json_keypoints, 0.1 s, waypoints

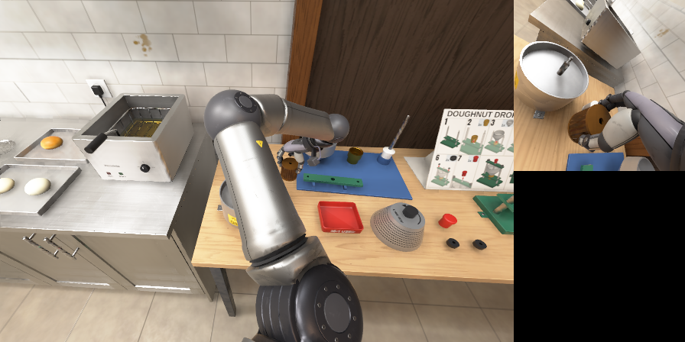R 241 -557 172, 0 1 -100, 99 -15 0, 46, tips 13 9 105, 20 68 105, 5 68 105, -8 36 47. Base. Head -61 45. Camera 90 -74 647, 35 -62 -71, -87 -49 0
{"arm": {"points": [241.2, -558.0, 292.2, 208.2, -551.9, 172.3, 273.9, -561.8, 172.1], "thumb": [12.8, 9.2, 104.6], "index": [19.6, 68.0, 105.4], "middle": [4.7, 68.4, 105.5], "ring": [-8.2, 36.0, 46.6]}, "base": [0.0, 0.0, 0.000], "head": [-1.059, 0.784]}

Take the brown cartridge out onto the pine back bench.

{"arm": {"points": [231.0, -566.9, 212.3, 204.9, -562.0, 92.4, 256.3, -571.3, 92.3], "thumb": [13.7, 26.2, 102.4], "index": [19.1, 60.3, 105.1], "middle": [5.6, 59.7, 104.2], "ring": [-8.2, 35.1, 47.3]}, "base": [-0.2, 0.1, 0.000], "head": [-1.055, 0.783]}
